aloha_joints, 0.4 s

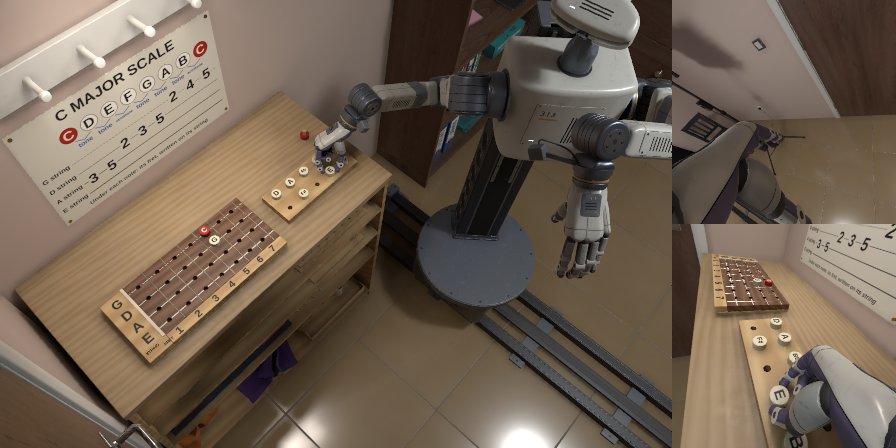R joints -45 -3 83 135 50 -72 35, 103 -565 40, 39 7 -92, 17 -99 0, 13, tips 15 27 125, 15 67 126, 6 43 74, -10 40 66, -21 39 60. L joints 124 0 -83 71 -95 96 -109, 534 -104 431, 0 0 -100, -100 0 0, 96, tips 15 12 123, 21 -106 124, 4 -106 125, -13 -107 122, -28 -104 102. Torso joints 695. Base. Camera 1081 -513 1400, -51 -2 -86, -5 100 1
[2.167, 0.002, -1.448, 1.247, -1.657, 1.672, -1.904, 1.00, 0.015, 0.012, 0.123, 0.021, -0.106, 0.124, 0.004, -0.106, 0.125, -0.013, -0.107, 0.122, -0.028, -0.104, 0.102, -0.777, -0.045, 1.445, 2.358, 0.881, -1.257, 0.607, 0.14, 0.015, 0.027, 0.125, 0.015, 0.067, 0.126, 0.006, 0.043, 0.074, -0.010, 0.040, 0.066, -0.021, 0.039, 0.060, 0.695, 0.000, 0.000, 0.000]

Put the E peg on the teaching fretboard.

[2.167, 0.001, -1.448, 1.246, -1.657, 1.672, -1.904, 1.00, 0.015, 0.012, 0.123, 0.021, -0.106, 0.124, 0.004, -0.106, 0.125, -0.013, -0.107, 0.122, -0.028, -0.104, 0.102, -0.817, 0.041, 1.526, 2.395, 0.944, -1.348, 0.698, 0.00, 0.016, 0.038, 0.121, 0.016, 0.056, 0.122, 0.006, 0.043, 0.071, -0.010, 0.040, 0.063, -0.021, 0.039, 0.057, 0.695, 0.000, 0.000, 0.000]
